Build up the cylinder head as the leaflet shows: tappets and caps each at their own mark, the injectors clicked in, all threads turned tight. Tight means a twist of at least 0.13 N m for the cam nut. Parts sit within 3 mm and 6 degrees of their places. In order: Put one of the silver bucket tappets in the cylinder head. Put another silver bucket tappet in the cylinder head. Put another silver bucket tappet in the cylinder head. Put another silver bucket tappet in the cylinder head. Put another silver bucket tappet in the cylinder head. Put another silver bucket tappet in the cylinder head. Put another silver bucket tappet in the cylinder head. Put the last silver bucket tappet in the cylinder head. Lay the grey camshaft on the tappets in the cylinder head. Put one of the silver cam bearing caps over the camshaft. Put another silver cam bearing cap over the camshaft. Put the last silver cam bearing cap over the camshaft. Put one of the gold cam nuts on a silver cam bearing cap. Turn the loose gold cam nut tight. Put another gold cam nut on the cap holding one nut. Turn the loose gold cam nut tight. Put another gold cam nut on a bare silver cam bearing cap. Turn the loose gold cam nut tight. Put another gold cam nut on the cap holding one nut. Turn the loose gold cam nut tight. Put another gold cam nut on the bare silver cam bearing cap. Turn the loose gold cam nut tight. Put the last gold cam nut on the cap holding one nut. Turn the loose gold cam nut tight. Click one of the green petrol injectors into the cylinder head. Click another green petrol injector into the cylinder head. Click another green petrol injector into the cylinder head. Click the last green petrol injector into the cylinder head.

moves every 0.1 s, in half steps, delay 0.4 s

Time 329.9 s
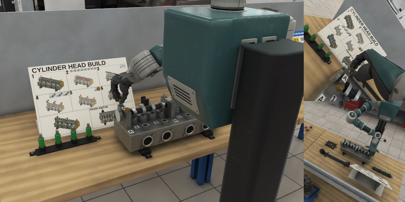C525 R475618502497597523430481569006t514537624i523556624m506562625r490543556l478542550e560545515

R499504496507510499500
R499504496510516499500
R497504494513518499500
R497506494514520498500
R497506494516522496500
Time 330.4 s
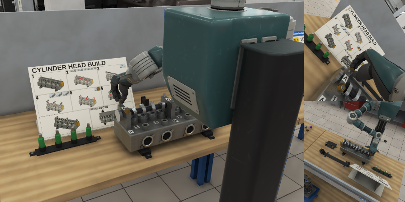C525 R475618502497597525432480571006t514537624i523556624m506561625r490543556l478542550e558545514

R497506494516522496500
R497506494516524496500
R497504494517524495500e446504477
R497504494517522495500e439492472
R496504496516520493500e437478471
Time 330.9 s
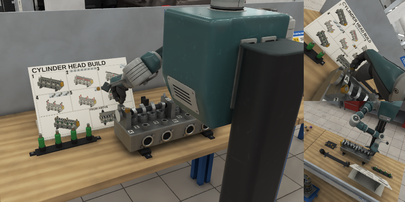C525 R475618501503593536444472578006t515537624i523556624m506561625r490543556l478542550e549549511

R496502496514520495500e447484473
R497502497512518495500
R497502497507514496500
R500502497506508497500t501505498i499497499m500495498
Rt500506498
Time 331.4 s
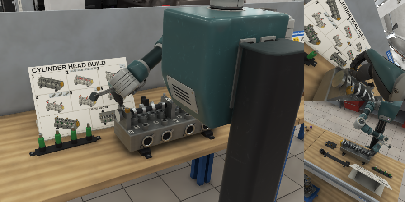C525 R474618501513588546457464582006t516538624i523557625m506561625r490543556l478542550e535549506

hold
hold
R501498499t500503499i500498499m500498499
R501496499t501500500i501500500m500499500
Rt500499500i500501500m500501500
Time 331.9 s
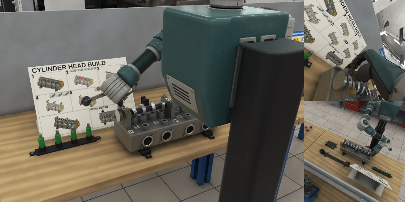C525 R474619501522584551465458584007t516537624i523557625m506561625r490543556l478542550e529549502

R501496499t500498500i500502500m500502500
R500496497t500498500i499503500m500503500
R501494499499498501500t500497500i500503500m500504500
R503494500493488501500t499490500i500509500m500509500r500498504l501498502
R506494503487476504500t499489500i500510500r500499503l500498505
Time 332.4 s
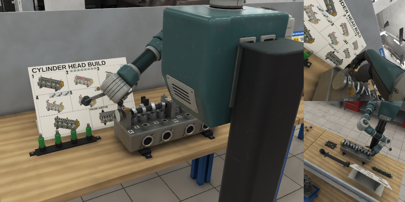C525 R474618501522584551465458584008t516536624i524557625m506561625r490543556l478542550e529549502

R506496503483468505500i500509501m500505501r500498507l500499504
R506496503480466505500r500500504l500499506
R506496503479466504500r500500504
R503496503480466502500r500500502l501499504
R503496503480466502500r500500502
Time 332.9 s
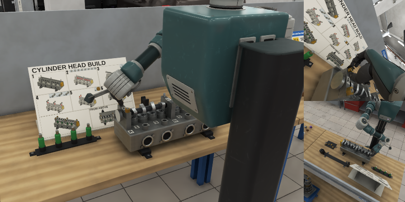C525 R474617501517586548459462583026t516527624i524566625m506570625r490542558l479540552e533546504

R503496503482464501500
R503496503480464499500r500499501
R503498503482466498500r500499501
R503500503480466496500
R501500501480466496500r500499501
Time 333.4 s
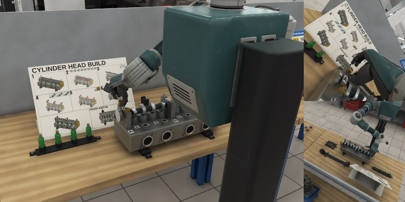C525 R475617502502594535437474573033t515523624i524571626m506571626r490541564l479539559e548538512

R500500503479466495500
R499502501480466494500
R497502500482466492500e521476499
R499502499483468494500e511478498
R499504499486474494500e507484499
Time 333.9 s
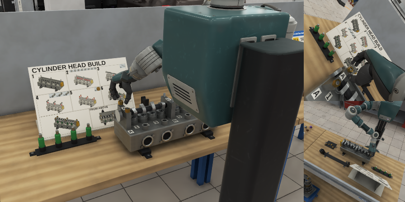C525 R476617503496598518417487554033t515523624i524571626m506571626r490541565l479539559e563532515

R499506499492484497500
R497506497496492498500
hold
hold
hold
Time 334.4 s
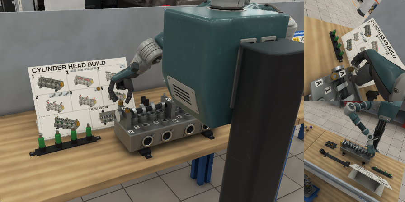C525 R476618503499600502405499530033t515523624i524571626m506571626r490540566l479539559e568526515

hold
hold
R500502497
hold
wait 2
Rt500504500i500494500m500495500
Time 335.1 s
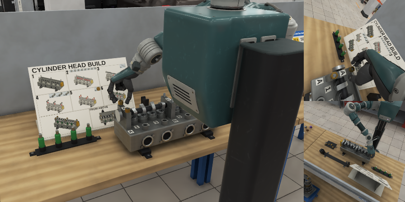C525 R476619503500600500404500527033t515523624i524571626m506571626r490540566l479539559e567526515

R500500497500502500500
R500502497500504500500t500504500i500494500m500494500
R500504497500506500500t500504500i500494499m500494499
R500504497501506499500t500504500i500494500m500494500
R500502497501506499500i500494500m500495500
R499500496500510500500t500504500i500500499m500495500
R502500496500516500500t500504500i500501499m500495500
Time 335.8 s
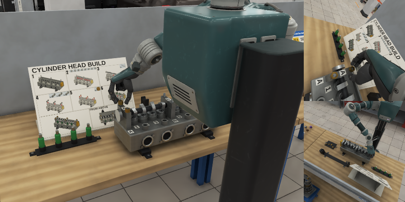C525 R476619503500600500404500528024t515527624i524565626m506566626r490540566l479539559e567526515

R502500496500530500500t500504500m500497500
R502500496500548500500t499504500m500501500
R500500494500576500500t499504500m500501499e465534497
R497500494500598500500t500504500
R496500493500610500500t501503499i499498500m500496499
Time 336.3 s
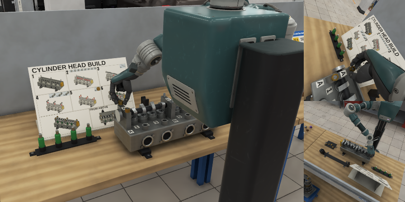C525 R476620503500600500406500534014t516531624i524562626m506559626r490540566l479539559e567529515

R495500494499612499500t502508497i499495499m500494498r500501498l500501498
R496500496499612499500t503512495i499494498m500492497r500500497l501500497
R496500496500612497500
R496500496501612499500t503513496m500494498r500500497l501500497
R494500497500614497500r500500497e428534464
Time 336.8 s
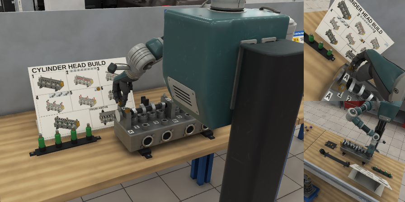C525 R476620503500600500450500586011t514535625i524563625m506559625r490540566l479539559e558537514

R494500497499614499500t504513496l500500498e429504462
R494500497499612499500i499495499r500500497l500500498e436484464
R494498500500612500500e449512469
R494498503500614500500r500501497l500501498e467546473
R496500504500614500500
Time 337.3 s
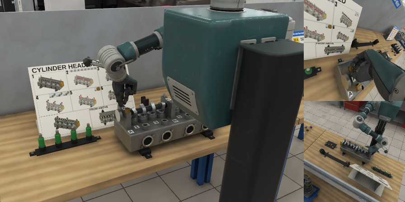C525 R476620502500600500543500590008t514535624i524561625m506556625r490540562l479539555e538547507

R498500504500612500500
R498500504499612501500r499501498l500501499
R500498506499614501500
R501498504499614501500e522500515
R503498506500614500500e539484527
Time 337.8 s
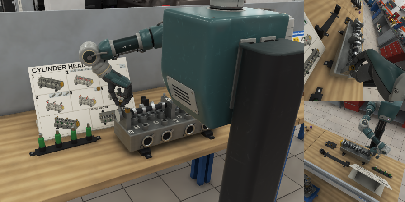C525 R475620502501600500599499515008t514536624i524562625m506556625r490541558l479540553e527552500

R504498504501614501500t503512496m500496498r500502499l500501499
R504498504500614503500
R506496503500614503500e596510544
R506496503499614501500
R506496503499614501500
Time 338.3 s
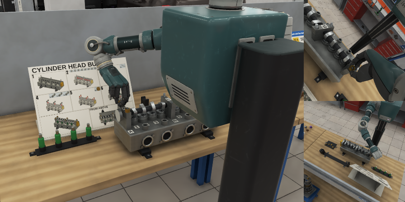C525 R474620503501600500568499427008t514536624i524562625m506555625r490541556l478541551e531555501

R507496502499614501500
R507496499500614503500
R507496499500612503500
R506494497500600503500
R504494496500584503500t504511497i499493498m500494498
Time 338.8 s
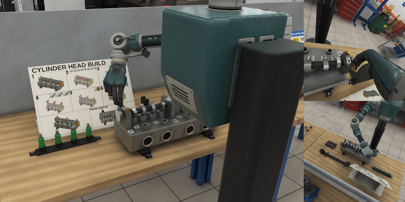C525 R474621504501600500477501403008t514536624i524562625m506556625r490543556l478542551e554557511

R502494493500550503500
R499496493500520503500i498490497
R499496493499504501500
R499496493
hold
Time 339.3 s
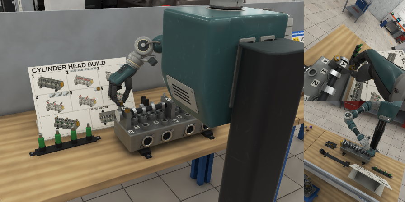C525 R476621504501600500410501456006t514538623i524564626m506555625r490543556l478542551e575552515

R499496493501498501500t502505498i499495498m500499499
R499496493501496501500t500501500i501500500m500501500
R499498493t500499500i500501500
R499500493500494500500t500498500i500502500m500502500
R499502493500488500500t500498500i499502500m500502500
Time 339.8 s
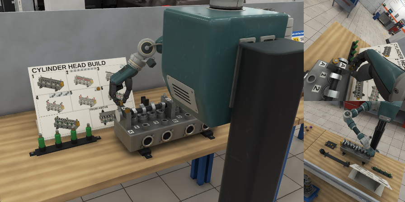C525 R476620504501600500406500465005t514538624i524564626m506553625r490543556l478542551e577551515

R497502494500476500500t500497500i500503500m500503500
R497500494501458501500t501490500i500507499m501514500r500498504l500499503
R496500496501434501500t501490500m501518500
R496500496500412500500i499503500m501518501r500498507l501498506
R494500497500396500500i499499500m500508500r500500504l501499503
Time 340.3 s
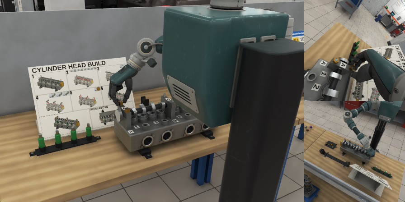C525 R476621504501600500409501459011t514535624i524566626m506555624r490543556l478542551e576552515

R494500497500386500500i499497501m500499501r500500503
R496500496501382501500m499495500r500500502l501499503
R496498496501382501500i500498500r500500502
R502500496501382499500i501496499r500500502
R509502497503382497500r500500502l500500502
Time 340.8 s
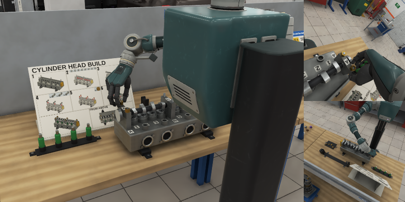C525 R475621504501600500446500416033t514525624i524572625m507574625r490541562l478540556e564557513

R515502502506380497500i503495499
R521502508506380497500r500499501
R525502515506380497500i505496499
R511502506503380500500i503499500e469486482
R500500494504380499500i501501500e486494491
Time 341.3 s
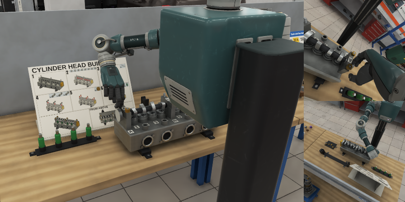C525 R471621501498600498552499415030t514525624i520571625m506570625r490541565l479539559e535555504

R496500493504382499500i500502501m501500501e506498503
R499500496503382500500i499502500m501501501
R503500497501382501500i499501500e519456520
R506498497501382499500
R504498496501384499500
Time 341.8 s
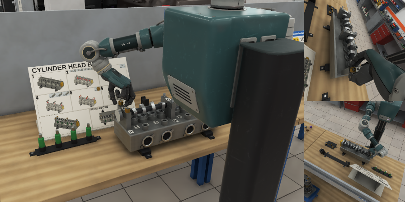C525 R476621503500600499600500491028t514525624i525567625m506569624r490540566l479539560e527551500

R503498497500384500500e551462531
R501498499500384500500
R503498500500384500500
R503498500501384501500
R501498499501384501500
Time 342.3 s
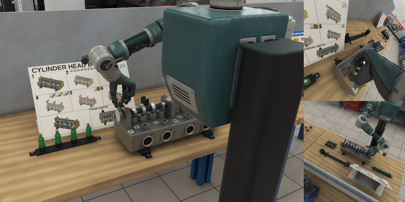C525 R475621502500600500559500581029t514525624i524569625m507570625r490540566l479539560e533542505

R501498499501384501500
R500500500500382500500
R500500500500390500500e575478512
R499498501500404500500t500499501e561490509
R497498503500432503500e538502506
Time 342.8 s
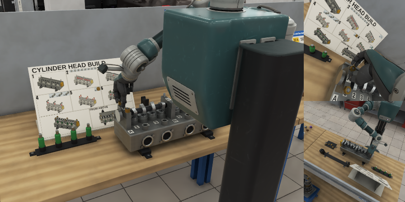C525 R476621503500600500453500588029t515525624i524569625m507570625r490540566l479539560e551532512

R496498501500466503500
hold
hold
hold
R499500499500504500500t500505500i500499501m500497500
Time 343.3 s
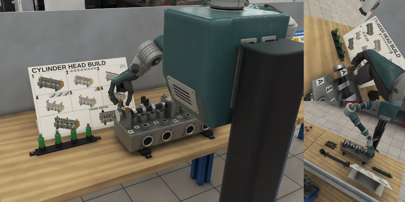C525 R476621503500600500404500528030t515524625i524569625m507570625r490540566l479539560e567528515

R499500499500506500500t500507500i500496501m500495500
R497500497500506500500i500496500m500495500
R499500496500506500500t500506500i500493500m500495500
R499500496500508500500t500506500i500493500m500495500
R500500497500516500500t500506500i500494500m500495500
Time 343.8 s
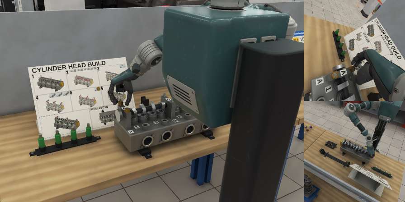C525 R476621503500600500404500528027t515526625i524569626m507568625r490540566l479539560e567528515

R500500497500530500500t501501500i500493500m500495500
R500500497500550500500t501500499i500498499m500494500
R499500496499576499500t501508498i499496499m499498499l500500499
R500502494499598499500t503515496i498495498m499497498r500501498l500500498
R497500491500610500500t504518495i498492497m499496497r500500497l501500497
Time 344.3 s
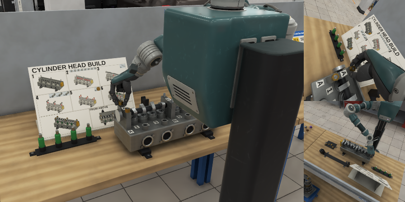C525 R476621503500600500407500537013t514533625i524561626m507561626r490540566l479539560e568530515

R497500491501614499500i498491497r500500497
R495500491501614499500i498490497m500496498r500500497l501501497
R495500494499612499500r500500497
R495500494499612499500r500500497l500500498
R495500494499612499500i498491497r500500497l500500498e425524463
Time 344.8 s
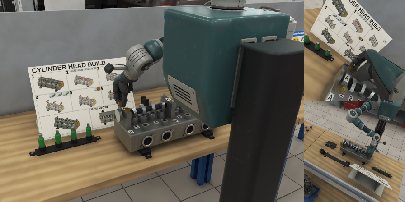C525 R476621503500600500457500590006t510537624i524560626m506557624r490540564l479539558e559539515

R495502494499614499500e423486462
R493502496500614500500r500501497l500501498e429474462
R492500497500614500500e450520467
R492500500500612500500e474560472
R494500503497612500500r500501499l500501498
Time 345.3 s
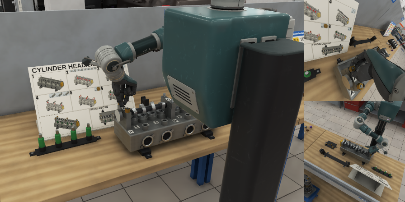C525 R476621502500600500551500586005t509538623i524560626m506557624r490540560l479539554e539549507

R496500501497614500500e484524482
R497500503499614501500
R497500503500614500500r499501499l500501500
R498500504500614500500e521512511
R498500504499614501500e539502524
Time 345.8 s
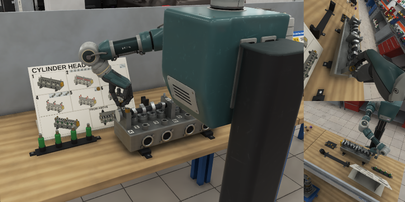C525 R475621502501600500600499506005t509538623i525560626m506557624r490541557l478541552e528554500

R499498501500614503500
R500498500500614503500t511509498r500501499
R499498499500614503500
R497496497499614501500t512509498e604528535
R496498496499614501500t508510497i497497498
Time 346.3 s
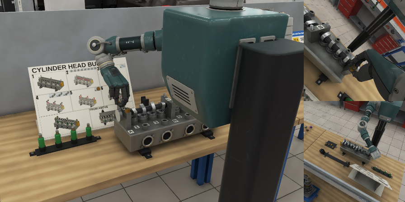C525 R475621503501600500561499420003t506540622i526558626m506559625r490542556l478542551e531557501

R497498497500614503500t502512496i497494498m500492497
R499498499500614503500
R497498500500612503500t499512496i497493498
R496498498500600503500
R494498500500582503500
